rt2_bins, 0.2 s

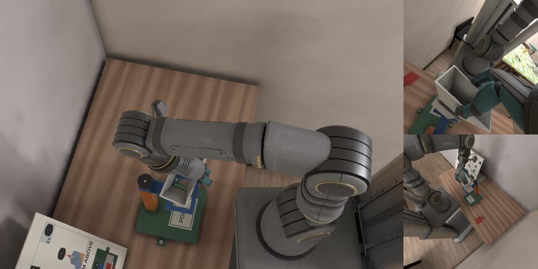R 296 -84 345, 10 -19 -98, -91 38 -17, 51, tips 13 7 105, 18 70 105, 4 70 105. Base. Camera 297 197 1166, -4 -40 -91, -100 1 3

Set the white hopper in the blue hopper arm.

0 126 137 125 128 128 145 142 128 128 128 128 128 128 128 128 128 128 128 128
